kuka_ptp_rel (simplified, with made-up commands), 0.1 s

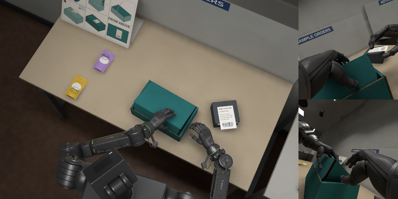R joints -8 26 -3 93 -53 51 97, 447 -161 146, 34 80 -49, 53 27 80, 32, tips 13 17 104, 17 61 105, 3 61 105, -11 61 102, -23 63 92. L joints 17 24 -57 109 -14 -40 66, 464 -51 136, 33 -47 -82, -86 21 -47, 62, tips 12 -5 105, 17 -78 106, 3 -81 105, -10 -81 102, -23 -78 91. Torso joints 829. Base. Camera -64 -164 1927, 32 12 -94, 30 -95 -3

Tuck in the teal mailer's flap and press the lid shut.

R: PTP_REL {A1 -1.53, A2 0.38, A3 1.66, A4 0.70, A5 0.84, A6 0.10, A7 -0.67}
R: GRIP(30.8)
L: PTP_REL {A1 1.66, A2 -0.14, A3 -0.52, A4 -0.26, A5 3.78, A6 -2.23, A7 -0.75}
L: GRIP(57.9)
L: SET_middle({middle_x 0.1, middle_y 1.7, middle_z -0.1})
